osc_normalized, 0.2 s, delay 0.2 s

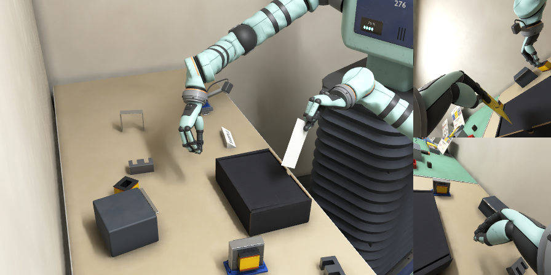R 645 -133 914, -6 33 -94, 98 19 0, 0, tips 13 36 105, 18 44 105, 4 41 105. L 468 51 985, 71 0 -71, -71 -1 -71, 0, tips 6 -46 100, 16 -31 100, 5 -39 53. Base. Camera 1268 625 1542, -56 -65 -52, -76 65 -1

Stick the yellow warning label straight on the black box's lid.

[0.001, -0.007, -0.002, 0.000, 0.000, 0.000, 1.00, 0.000, 0.000, 0.000, 0.000, 0.000, 0.000, 0.000, 0.000, 0.000, 0.001, -0.005, 0.000, 0.000, 0.000, 0.000, 1.00, 0.000, 0.000, 0.000, 0.000, 0.000, 0.000, 0.000, 0.000, 0.000, -0.086, -0.337, 0.186]
